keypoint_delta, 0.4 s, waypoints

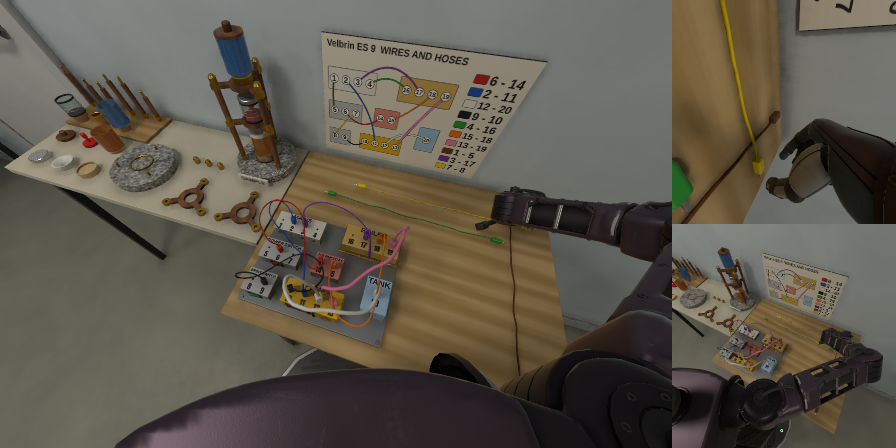R 510 541 361, 72 66 -22, 30 0 95, 15, tips 12 20 104, 13 59 105, 5 37 63, -8 34 55, -18 33 50. Base. Head -5 57. Camera 579, 0 84 54, 100 0 0

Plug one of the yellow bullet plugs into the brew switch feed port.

R502525502499500500498500491t500501500i500500500m500500501r499500500l500500501 B500500500 E499500
